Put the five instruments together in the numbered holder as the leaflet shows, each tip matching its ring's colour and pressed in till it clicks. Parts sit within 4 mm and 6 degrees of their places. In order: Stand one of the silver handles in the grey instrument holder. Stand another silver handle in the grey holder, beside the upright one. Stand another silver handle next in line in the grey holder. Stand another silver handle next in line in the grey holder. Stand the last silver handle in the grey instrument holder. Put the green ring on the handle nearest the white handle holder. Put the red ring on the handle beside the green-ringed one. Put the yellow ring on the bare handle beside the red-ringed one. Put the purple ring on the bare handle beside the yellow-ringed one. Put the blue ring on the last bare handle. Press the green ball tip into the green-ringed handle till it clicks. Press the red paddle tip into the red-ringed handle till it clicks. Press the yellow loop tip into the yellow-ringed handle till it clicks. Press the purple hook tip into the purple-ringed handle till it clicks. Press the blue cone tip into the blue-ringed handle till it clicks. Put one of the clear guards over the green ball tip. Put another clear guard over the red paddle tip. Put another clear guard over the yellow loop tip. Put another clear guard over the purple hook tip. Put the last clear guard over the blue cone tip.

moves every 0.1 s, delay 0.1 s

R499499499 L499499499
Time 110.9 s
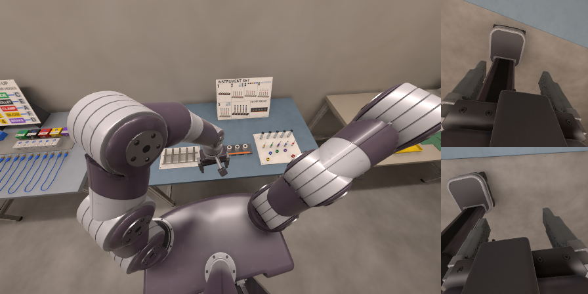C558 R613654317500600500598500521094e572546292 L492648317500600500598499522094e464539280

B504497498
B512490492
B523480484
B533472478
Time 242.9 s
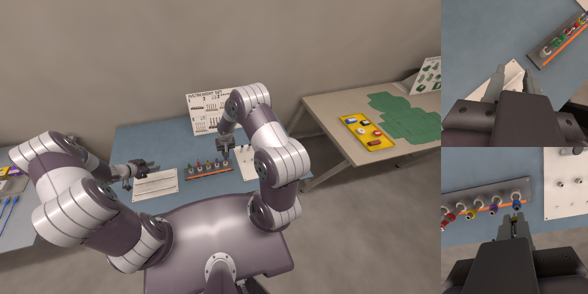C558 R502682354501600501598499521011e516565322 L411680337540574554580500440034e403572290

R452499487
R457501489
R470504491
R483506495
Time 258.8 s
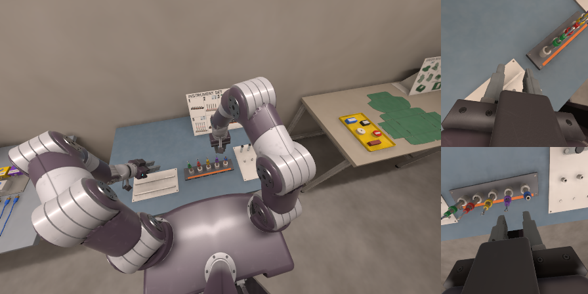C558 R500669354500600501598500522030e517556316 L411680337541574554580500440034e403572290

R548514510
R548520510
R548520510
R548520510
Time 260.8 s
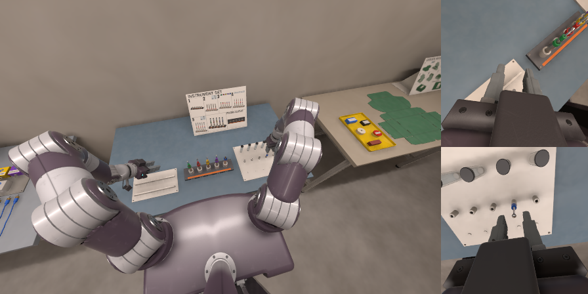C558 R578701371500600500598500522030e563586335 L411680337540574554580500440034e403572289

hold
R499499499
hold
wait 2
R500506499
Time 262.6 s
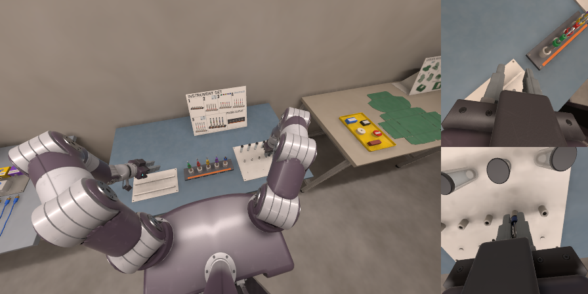C558 R577716371500600500598500521011e564599338 L411680337540574554580500440034e403572289

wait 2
R500492499
R500483499
R496472498
R489464496
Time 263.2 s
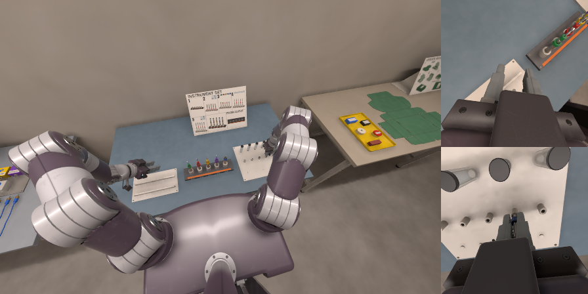C558 R577712371500600500598499521011e563596337 L411680337540574554580500440034e403572289

R475463494
R462468490
R453476488
R448483487
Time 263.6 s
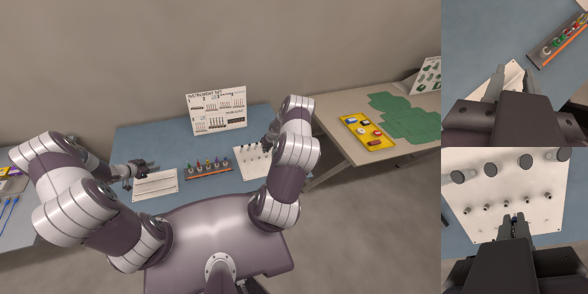C558 R567698369501600501598499521011e556581335 L411680337540574554580500440034e403572289

R447486487
R447486486
R448486486
R447486486
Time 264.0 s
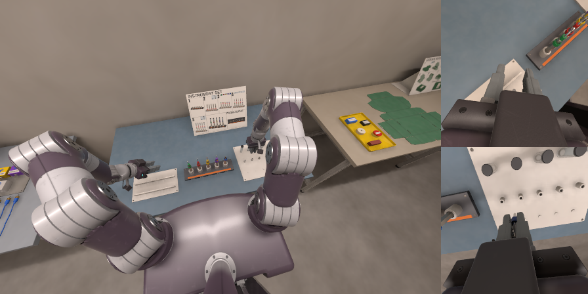C558 R544691364501600501598499521011e541572331 L411680337540574554580500440034e403572289

R448487486
R448487487
R450488487
R455490488
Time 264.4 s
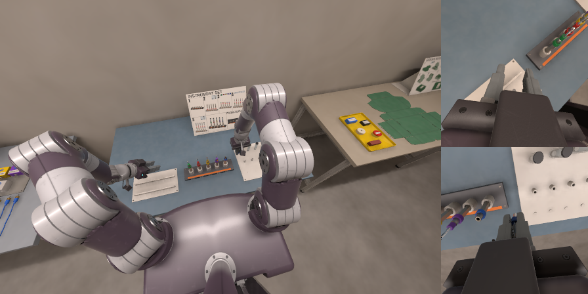C558 R521685359501600501598499521011e526567327 L411680337540574554580500440034e403572290

R467495491
R480500494
R491501497
hold
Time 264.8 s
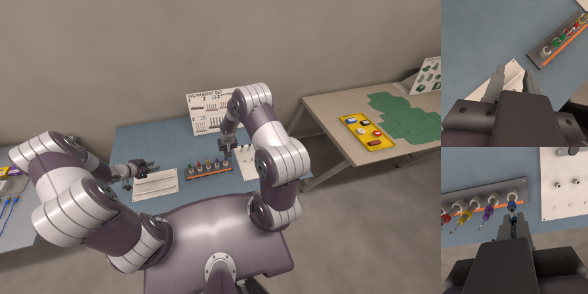C558 R507683355501600500598499521011e518565324 L411680337540574554580500440034e404572290

hold
hold
hold
hold
R501504500
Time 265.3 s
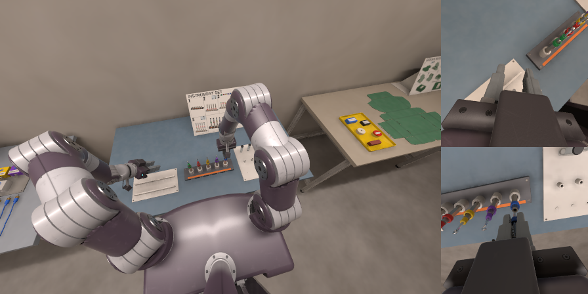C558 R506683355500600500598500521011e517565323 L411680337540574554580500440034e403572289

R501509500
R501509499
R501508499
R501508499
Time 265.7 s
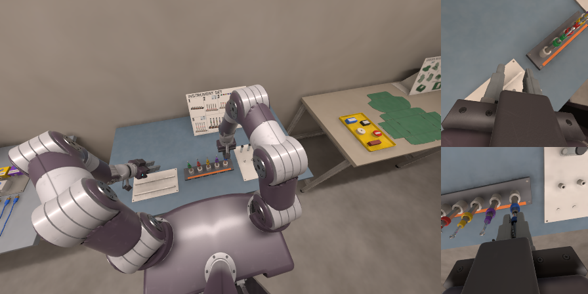C558 R506686355500600500598500521011e517568325 L411680337540574554580500440034e403572289

R501508498
R501508499
R501510499
R501510499
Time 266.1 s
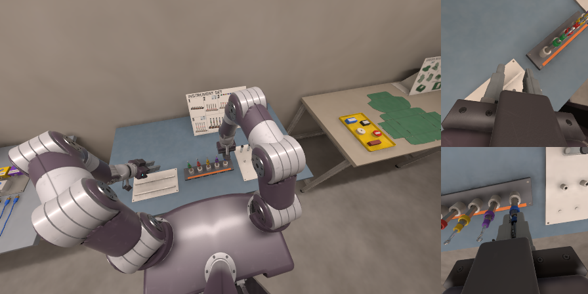C558 R506690355500600500598500521011e516570327 L411680337540574554580500440034e403572290

R501510499
R501508499
hold
hold
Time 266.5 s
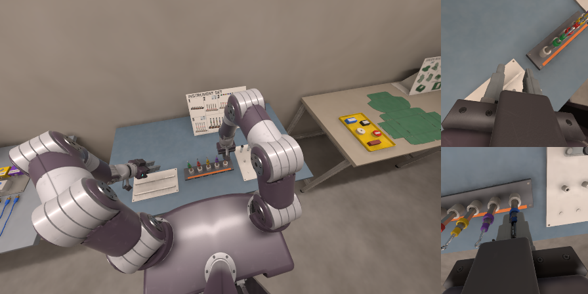C558 R506692356500600501598500521011e516572328 L411680338540574554580500440034e403572290

hold
R501503498
R501500498
R501497498
R501494498
R501494499
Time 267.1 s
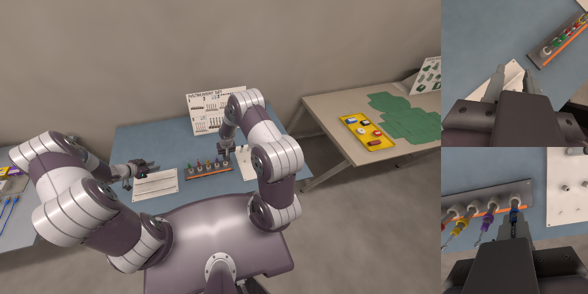C558 R506692355500600500598500522011e516572327 L411680337540574554580500440034e403572289

hold
hold
hold
hold
hold
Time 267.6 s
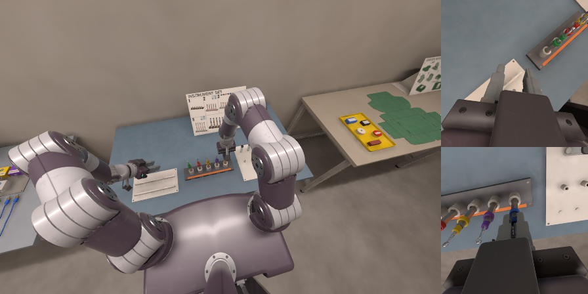C558 R506690355500600500598500521011e516571327 L411680337540574554580500440034e403572289

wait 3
R501501499
R501503499500500501519
R501503499
hold
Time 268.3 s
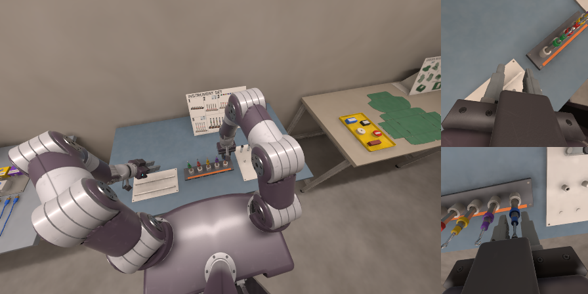C558 R506691355499600500598501521030e516571327 L411680337540574554580500440034e403572289

hold
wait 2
R501493499
R501485500
R501474500
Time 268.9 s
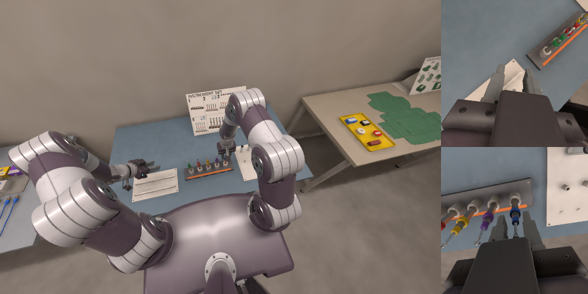C558 R506690355499600500598501521030e516571327 L411680337540574554580500440034e403572289

R502465500
R508462505
R514466512500500499504
R522490520
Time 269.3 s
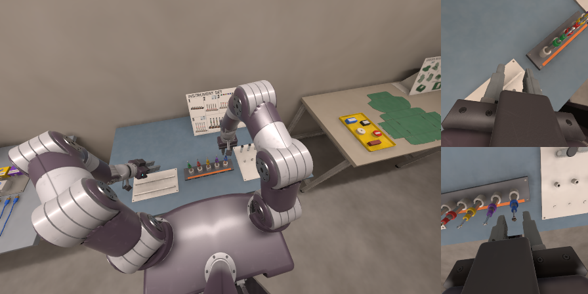C558 R507677356499600501598501522030e520561321 L411680337541574554580500440034e403572290

R528517526
R531530528
R531532527
R531532526
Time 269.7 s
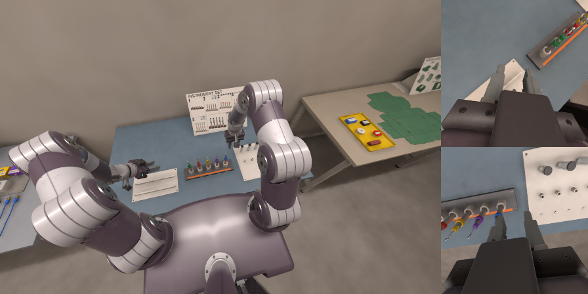C558 R518680367500600500598500522034e526566328 L411680337540574554580500440034e403572290

R530531525
R527530523
R523528520
R517522514
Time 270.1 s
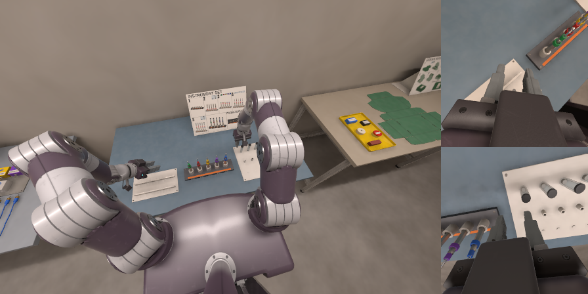C558 R530694378500600500598500522034e533580338 L411680337540574554580500440034e403572289

R510515508
R504507503
hold
hold
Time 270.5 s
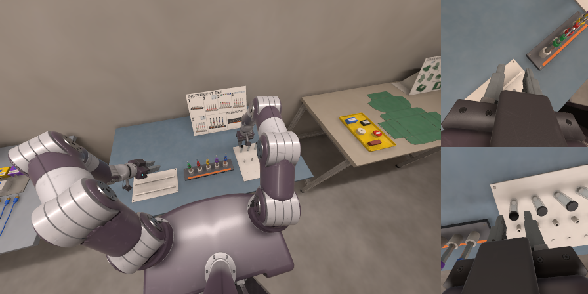C558 R535701382500600500598500522034e535587341 L411680337540574554580500440034e403572289

hold
R500504499
R500511499
R500519499
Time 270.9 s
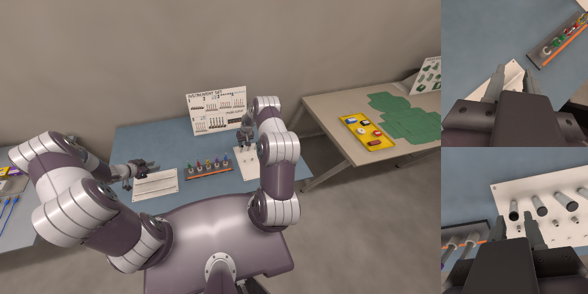C558 R535702382500600500598500521034e535588341 L411680337540574554580500440034e403572289

R500524499
R500521499
R500514499
R500506498
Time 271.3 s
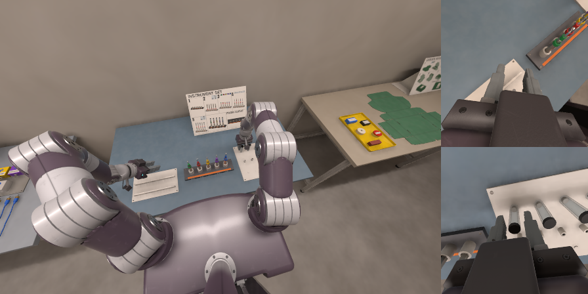C558 R535711382500600500598500521034e535596343 L411680337540574554580500440034e403572289

hold
hold
R500499500500500500466
hold
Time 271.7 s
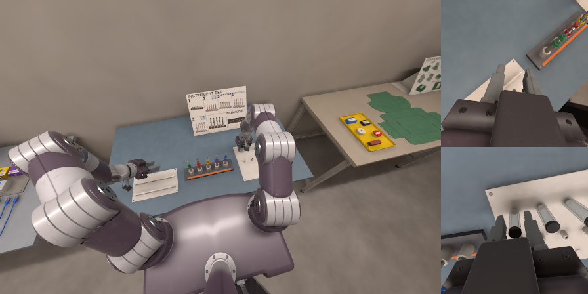C558 R535713382500600500598500521030e535598344 L411680337540574554580500440034e403572289

hold
hold
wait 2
R501493499
R500484499
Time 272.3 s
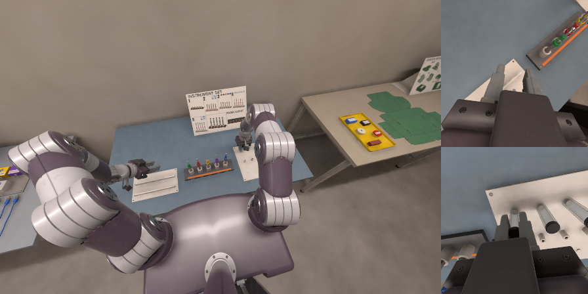C558 R535713382500600500598500521019e535598344 L411680337540574554580500440034e403572289

R499471499
R497461497
R491454494
R485452492
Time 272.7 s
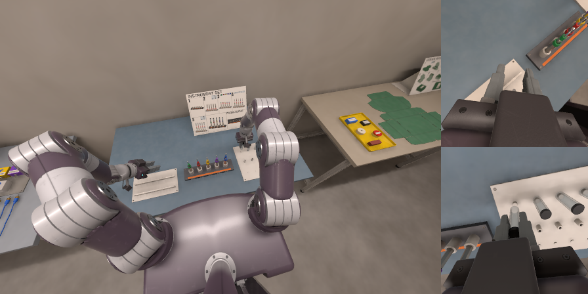C558 R534701382500600501598500521019e535587341 L411680337540574554580500440034e403572289

R476456488
R468463483
R462473480
R458481478
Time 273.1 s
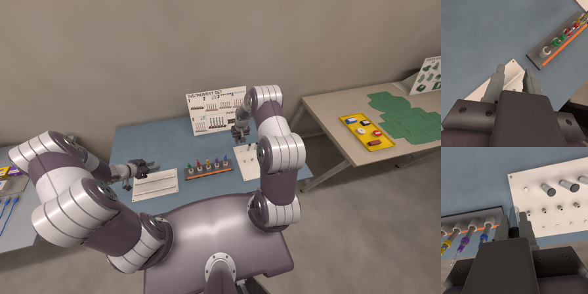C558 R522681376501600501598499521019e526569331 L411680337540574554580500440034e403572289

R455485477
R455486477
R455486477
R455486477
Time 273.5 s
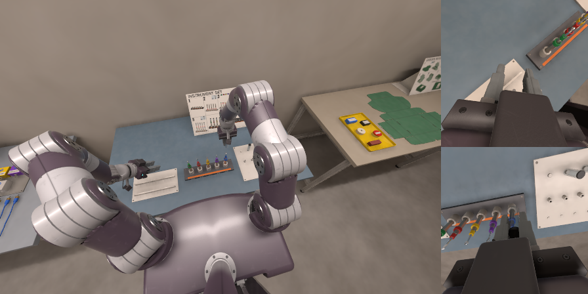C558 R505676368501600501598499521019e518565326 L411680337540574554580500440034e403572289

R455486477
R455487477
R455487477
R455486477
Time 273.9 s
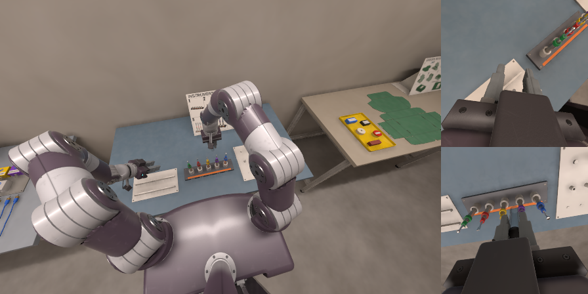C558 R482669357501600501598499521019e506561316 L411680337540574554580500440034e403572290

R455487477
R455489477
R457493478
R462499480
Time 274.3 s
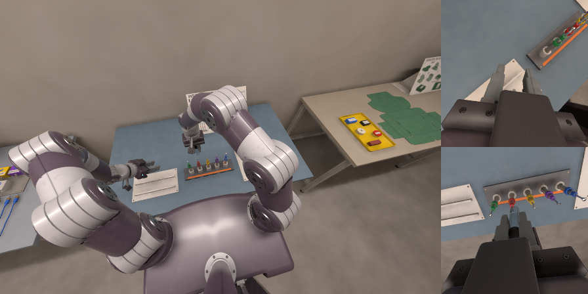C558 R465664349501600500598499521019e499560311 L411680337540574554580500440034e403572290

R475505486
R489509493
R497507497
R500502499
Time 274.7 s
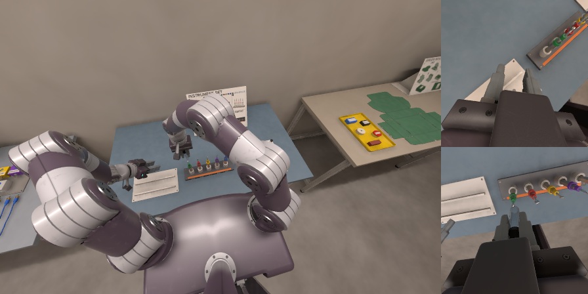C558 R453666343500600500598500521019e493563309 L411680337540574554580500440034e404572290

hold
hold
R501503498
R501508497
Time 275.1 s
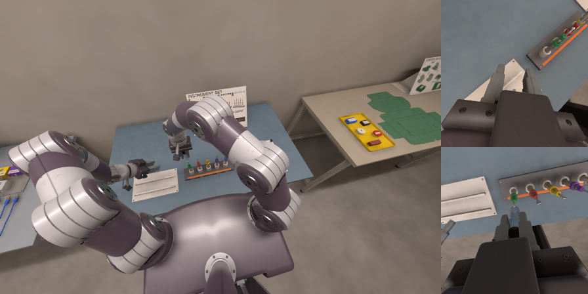C558 R453667343500600500598500521019e492564309 L411680337540574554580500440034e404572290

R501513497500500501500
R501516498
R501518499
R502519500
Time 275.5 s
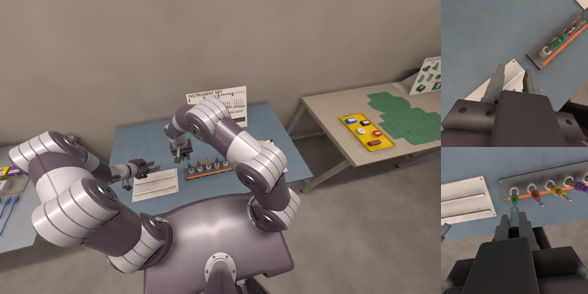C558 R452673343499600500598501521019e490567310 L411680337540574554580500440034e404572290

R502517499
R501514499
R501512499
R501512499
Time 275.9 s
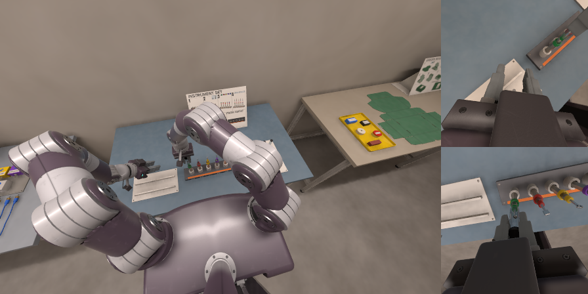C558 R453680343499600500598501521019e488572312 L411680337540574554580500440034e404572290

R501511499
R502509499
hold
R501501499
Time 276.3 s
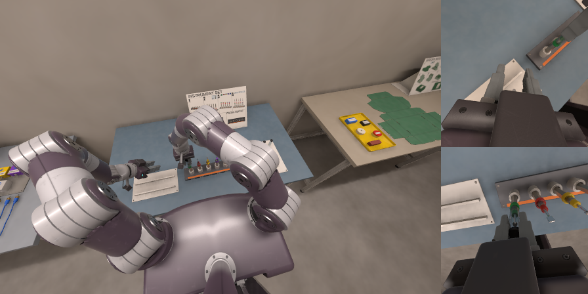C558 R452685343499600500598501521019e487575313 L411680337540574554580500440034e404572290

hold
hold
R501499500501500500516
hold
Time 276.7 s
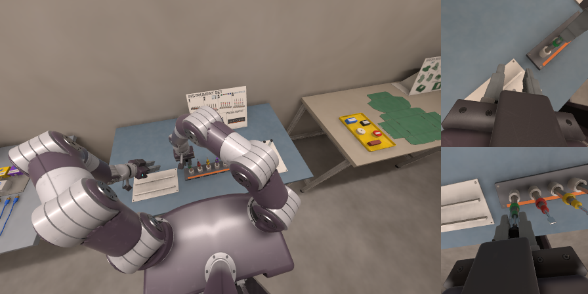C558 R452686343499600500598501521019e487576313 L411680337540574554580500440034e404572290

R502499499500500500500
hold
R501499499
hold
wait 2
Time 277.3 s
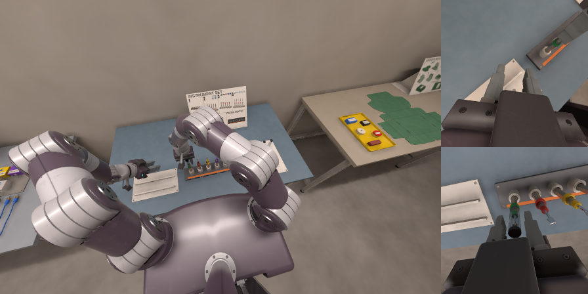C558 R452686343499600500598501522035e487576313 L411680337540574554580500440034e404572290

R501493499
R501485499
R502473499
R504464501
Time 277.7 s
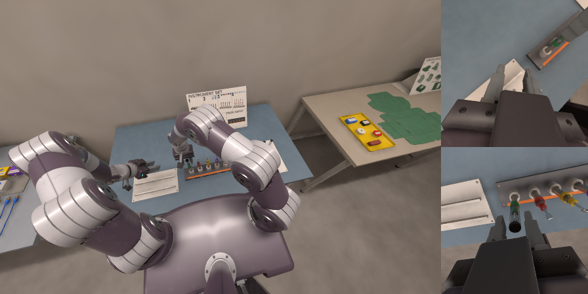C558 R453682342499600500598501522035e488574312 L411680337541574554580500440034e404572289

R514463506
R527467511
R538483516
R544499520
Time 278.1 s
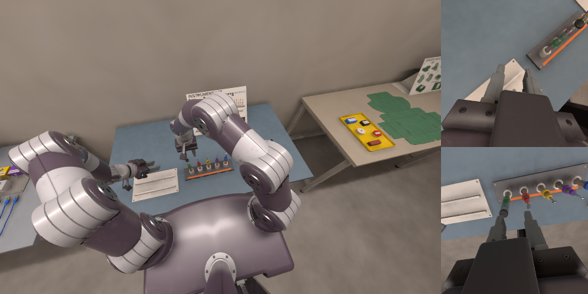C558 R460667346499600501598501522035e495563311 L411680337541574554580500440034e404572290

R546510520
R546515520
R546516519
R546516519
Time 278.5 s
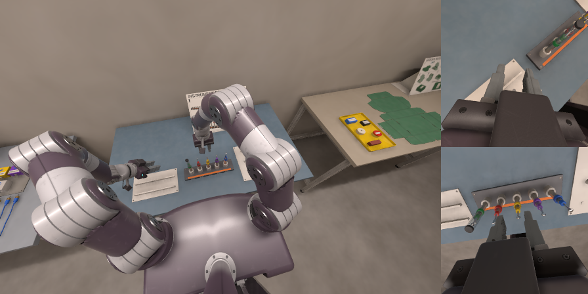C558 R479672355499600500598501522035e504562316 L411680337541574554580500440034e403572289

R547517519
R546517519
R546517520
R546517520
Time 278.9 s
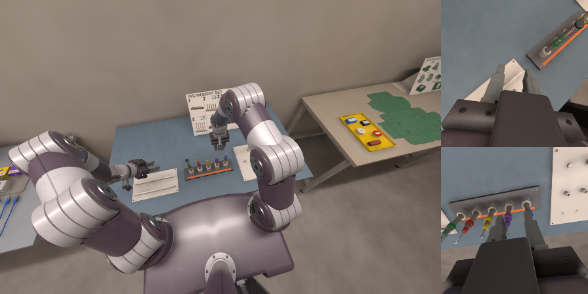C558 R499680363499600500598501522035e514566324 L411680337540574554580500440034e403572289

R546517519
R546517519
R545517520
R545517520
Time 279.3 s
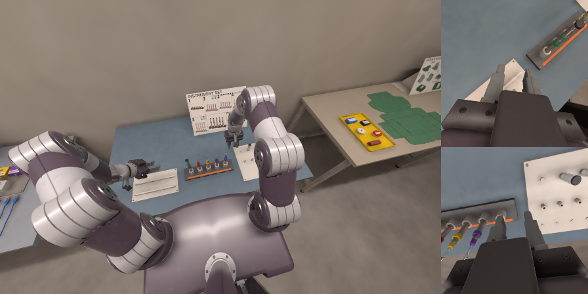C558 R519687372499600500598501522035e524572332 L411680337540574554580500440034e403572289

R545517519
R545518519
R542517518
R537516515
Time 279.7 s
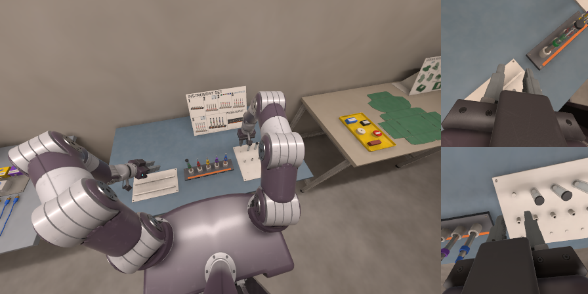C558 R540696382499600500598501522035e539584340 L411680337540574554580500440034e403572289

R526513510
R515510506
R507505503
hold
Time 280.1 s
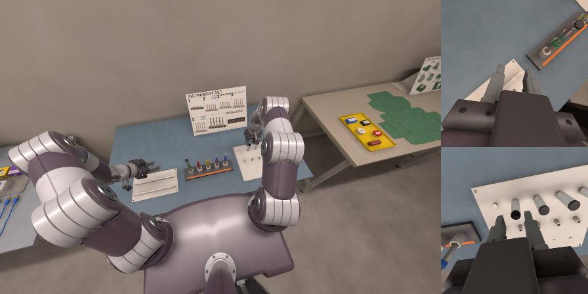C558 R547701385499600500598501521035e543589342 L411680337540574554580500440034e403572289

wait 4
R500499499
hold
hold
R500504499
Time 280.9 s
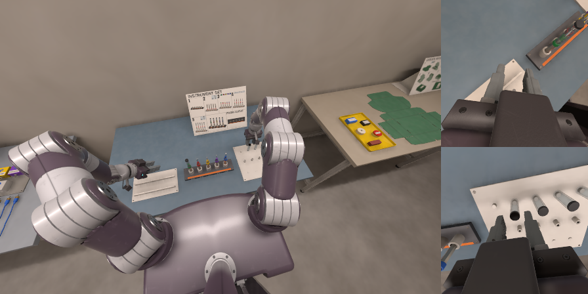C558 R547701385500600501598500522035e543589342 L411680337540574554580500440034e403572289

R500511499
R500519499
R501524499
R501521499
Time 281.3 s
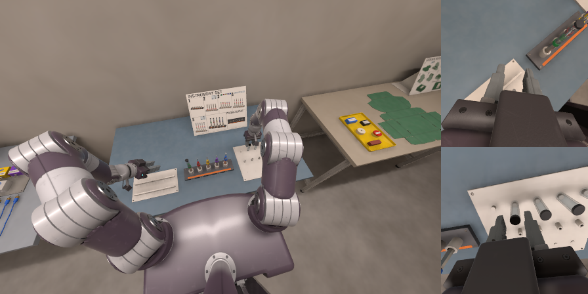C558 R547706385500600501598500522035e543593343 L411680337540574554580500440034e403572289

R500514499
R500506499
hold
hold
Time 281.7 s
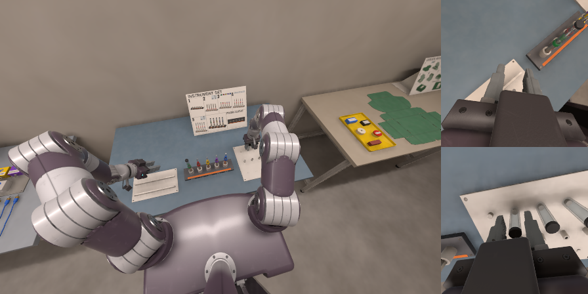C558 R547713385500600500598500522035e543599344 L411680337540574554580500440034e403572289

R500500499500500500466
R500500499
hold
hold
hold
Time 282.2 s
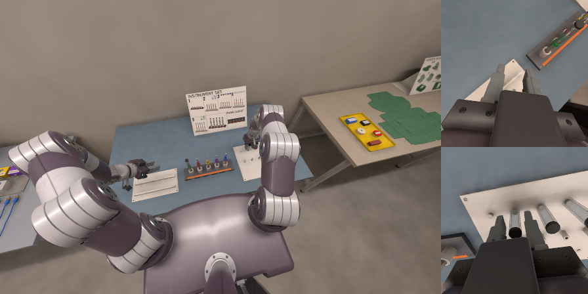C558 R547713385500600501598500522035e543599344 L411680337540574554580500440034e403572289

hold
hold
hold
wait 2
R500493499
